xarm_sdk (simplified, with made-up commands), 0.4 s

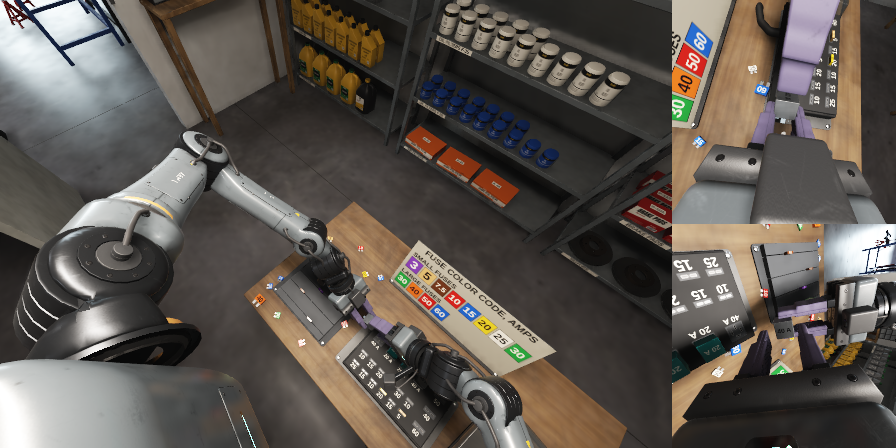R 349 83 145, -14 70 -71, -13 69 71, 39. L 340 126 110, 14 -70 -71, -98 -20 0, 27. Base. Camera 196 55 893, 26 40 -88, 84 -55 0
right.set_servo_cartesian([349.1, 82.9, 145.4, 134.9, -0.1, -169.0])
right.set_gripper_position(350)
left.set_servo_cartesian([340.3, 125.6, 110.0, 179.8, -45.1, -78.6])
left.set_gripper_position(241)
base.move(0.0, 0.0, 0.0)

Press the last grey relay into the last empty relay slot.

right.set_servo_cartesian([346.2, 97.5, 130.1, 134.9, 0.0, -169.0])
left.set_servo_cartesian([340.3, 125.7, 110.0, 179.8, -45.1, -78.6])
left.set_gripper_position(151)
base.move(-0.1, 0.0, 0.0)
